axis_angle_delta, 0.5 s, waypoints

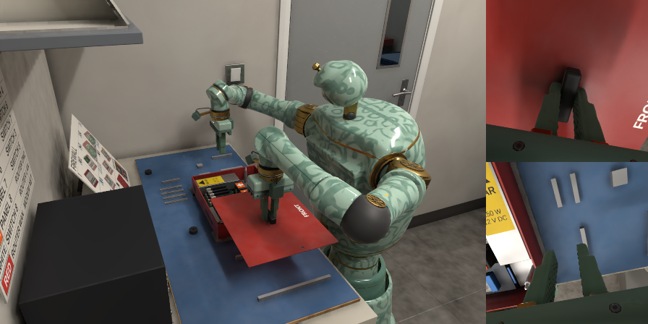R 428 -309 128, 0 0 -100, 0 -100 0, 24. L 433 128 128, 0 0 -100, -100 -1 0, 16. Base. Camera 787 850 703, -32 -83 -46, -93 36 1

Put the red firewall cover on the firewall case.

right position: 0.0 0.0 0.0; rotation: 0.91 -0.42 0.03 0.1
left position: 0.2 -19.2 0.1; rotation: -0.71 -0.20 -0.67 0.8; gripper: 0.0
base: 0.0 0.0 0.0
